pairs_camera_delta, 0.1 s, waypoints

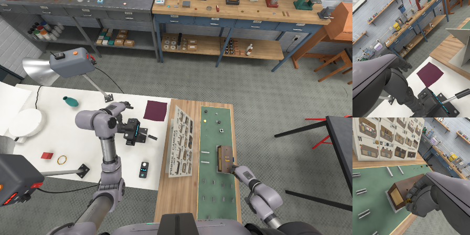R 367 353 747, 1 36 93, -41 -85 33, 8, tips 13 34 124, 21 58 126, 5 57 125, -11 40 63, -27 38 56. L -286 -9 669, 0 36 93, -29 89 -34, 96, tips 15 12 123, 26 -105 124, 5 -106 125, -16 -106 122, -40 -102 103. Base. Head -3 69. Camera 939, 0 -36 -93

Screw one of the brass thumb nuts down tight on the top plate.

R: position x=-1 y=+1 z=+1 rotation rx=+0.0 ry=+4.1 rz=+9.8 grip=-8 thumb thumb_x=+7 thumb_y=+32 thumb_z=-15 index index_x=-2 index_y=-19 index_z=-8 middle middle_x=+0 middle_y=-15 middle_z=-9 ring ring_x=+0 ring_y=+0 ring_z=-2 little little_x=+0 little_y=+0 little_z=-2 | L: position x=-1 y=+0 z=+0 rotation rx=-0.2 ry=-0.1 rz=-0.6 | base forward=-1 left=+0 turn_left=+0.0 | head pan=-0.6 tilt=-0.1
